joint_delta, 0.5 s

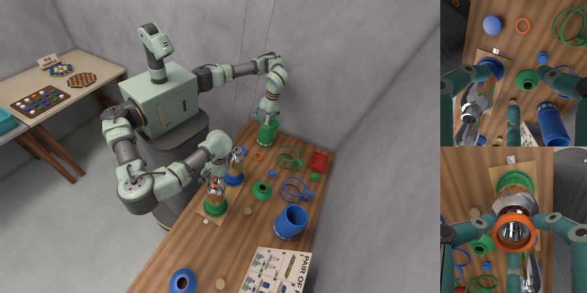R joints 99 21 -92 114 -118 108 81, 416 -45 281, 2 -2 -100, -91 40 -3, 50, tips 0 -33 147, 28 16 147, -30 17 147. L joints 99 68 -78 124 -123 132 76, 370 329 344, 0 -1 -100, 42 91 -1, 61, tips 0 39 147, 34 -19 147, -34 -19 147. Torso joints 426. Base. Camera 698 -355 1025, -42 47 -78, 71 70 4

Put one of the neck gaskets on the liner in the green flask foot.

R474501485506476483513497t500501499i498499500m501499499 L500500500500500500500501t500500500i500500500m500500500 B500500500
